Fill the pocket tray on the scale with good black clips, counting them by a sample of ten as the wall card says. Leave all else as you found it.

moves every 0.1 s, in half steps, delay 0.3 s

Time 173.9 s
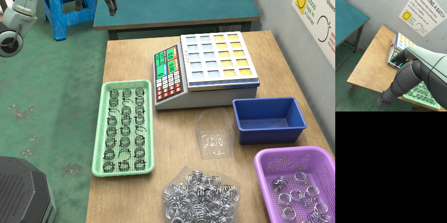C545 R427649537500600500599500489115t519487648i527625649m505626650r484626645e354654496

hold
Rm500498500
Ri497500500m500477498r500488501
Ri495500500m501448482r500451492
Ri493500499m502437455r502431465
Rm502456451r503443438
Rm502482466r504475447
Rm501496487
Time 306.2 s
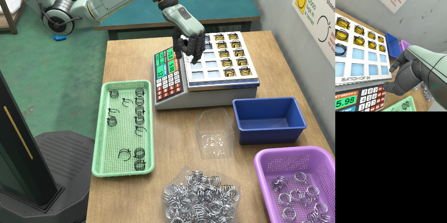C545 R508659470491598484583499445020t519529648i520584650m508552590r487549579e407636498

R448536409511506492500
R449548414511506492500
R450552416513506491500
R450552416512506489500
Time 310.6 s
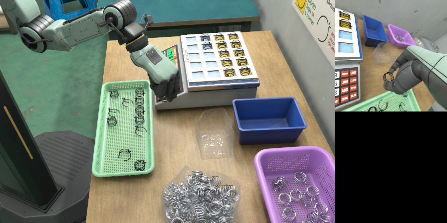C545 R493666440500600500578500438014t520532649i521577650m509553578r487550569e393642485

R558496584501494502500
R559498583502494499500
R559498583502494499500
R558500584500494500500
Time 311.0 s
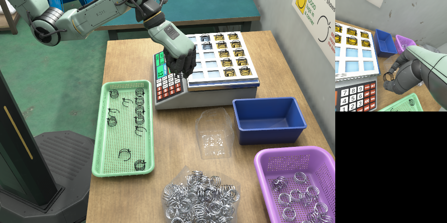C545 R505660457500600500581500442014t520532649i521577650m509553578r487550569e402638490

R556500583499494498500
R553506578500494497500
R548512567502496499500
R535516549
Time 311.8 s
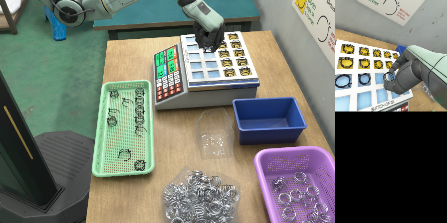C545 R528662491499600500585501448014t520532649i521577650m509553578r487550569e418629502

hold
hold
hold
R498510501
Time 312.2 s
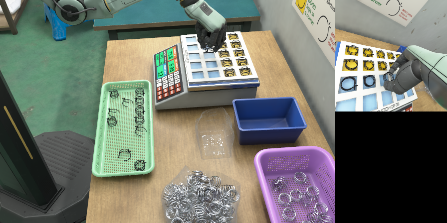C545 R530664493500600500585500448014t520532649i521577650m509553578r487550569e418628503

R498520501t500505499i500496499r500501500
R498520501t500502500i500499500
R500512500t500499500i500501500r500499500
R500508500r500499500
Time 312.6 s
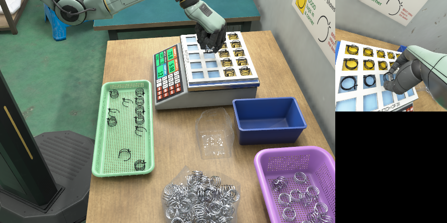C545 R529665493500600500585500448014t520532649i521577650m509553578r487550569e418629503

Rt500499500
R500498500t500499500i500501500
R500496500t500497500i499503500
R500496500t500497500i499504500
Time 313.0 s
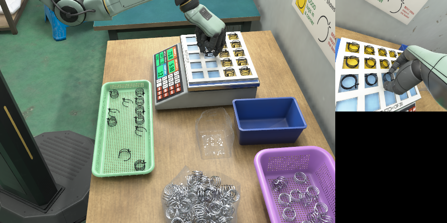C545 R529668493500600500585500448016t519530649i520579650m509553578r487550569e417629503

Rt500498500m500500502r500499503
Rt501500500m500500507r500499506
Rt500501500i500501500m499500507r500499507
R498496501m499500506r500500506
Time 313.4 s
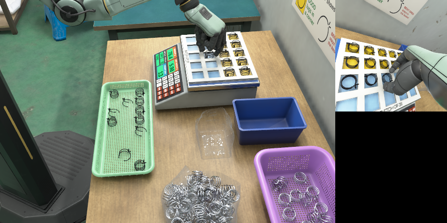C545 R529667493500600500585500448021t519528649i520582650m509553578r487550570e417629503

R496482498m500499504r500500504
R487466492500496500500m500500503
R465464478500486500500m500501502r500500501
R440472464500476500500m500501502r500500501
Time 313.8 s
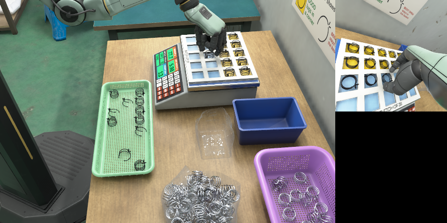C545 R529666493500600500585500448021t519528649i520584650m508552587r487548578e417629503

R427484456500468500500
R422496452501466502500
R423502454501464502500
R426502455501464502500
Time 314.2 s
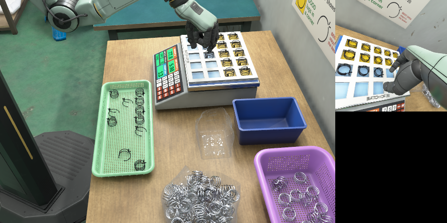C545 R520660487501600500591499460021t519528649i520584650m508552589r487548579e412633500

R429500455501464502500
R430500457500464503500
R431504458498464501500
R434510459501464502500
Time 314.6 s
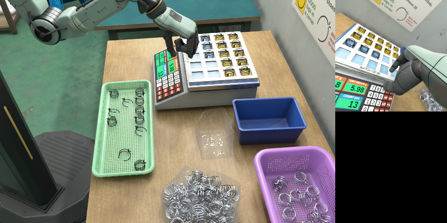C545 R504659477501600500599499485021t519528649i520584650m508552590r487548580e399640493

R436520462501464502500
R439530462501466502500
R440536464501466502500
R442538463501464502500
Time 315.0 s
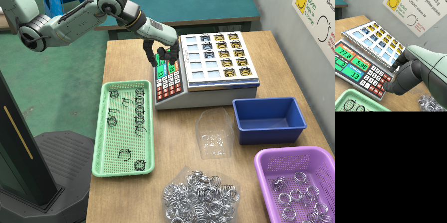C545 R489661468501600500599499513021t519528649i520584650m508552590r487548580e390644488

R442538463501464502500
R442538463500466503500
R439540462498466501500
R436542462500466500500
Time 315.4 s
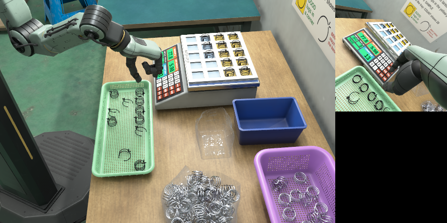C545 R475669459501600500592499539021t519528649i520584650m508552590r487548580e383645485

R432542460501464502500
R433544457500464503500
R437546459500468503500
R443548465500472503500
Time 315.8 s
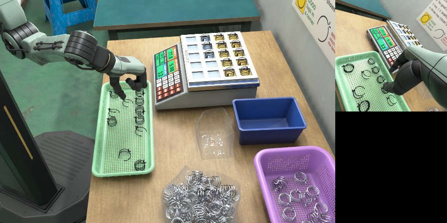C545 R462678451501600500578499562021t519528649i520584650m508552590r487548580e379646482

R462544478498484501500
R482536488498494501500
R493522497
hold
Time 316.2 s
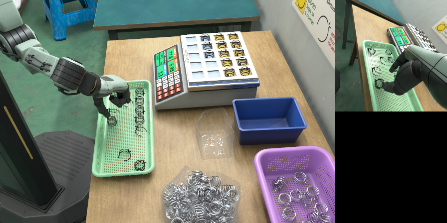C545 R448688443501600500562499579021t519528649i520584650m508552590r487548580e376645478

R500500500
hold
hold
hold
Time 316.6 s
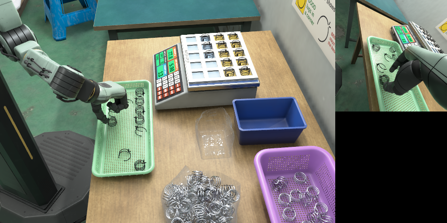C545 R447692442500600500561500579021t519528649i520584650m508552590r487548580e376646478

R498516501
R497530502501498502500
R498528501
R500518500t500503500i500497500
R501512502t500506500i500494500
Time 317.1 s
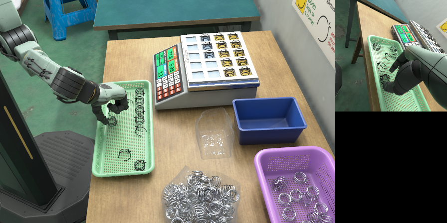C545 R447694442500600500561500579021t519528649i520584650m508552590r487548580e376646478

Rt500506500
Rt500505500i501494500
Rt500502499i500496499
Rt501506498i501493498m500500497r500500497
